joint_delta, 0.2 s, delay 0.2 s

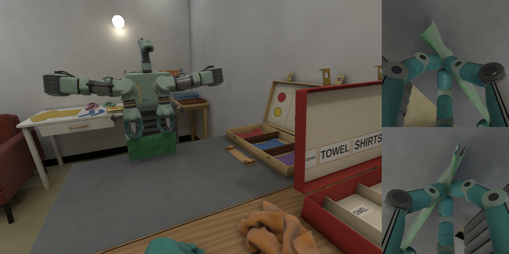R joints 103 38 -100 126 -120 98 59, 415 -141 150, 11 1 -99, -99 1 -11, 5, tips 0 -7 146, 10 7 147, -11 7 147. L joints 100 18 -96 116 -120 102 66, 414 21 151, 10 1 -99, 99 -1 10, 5, tips 0 6 146, 10 -7 147, -11 -8 147. Torso joints 292. Base. Camera 1255 -152 484, -88 32 -34, 35 94 -3

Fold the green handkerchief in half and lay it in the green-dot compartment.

R507468509418495488481497t500504498i500498500m501498500 L532518473434494487397496t500496498i500501500m501502499 B500500500
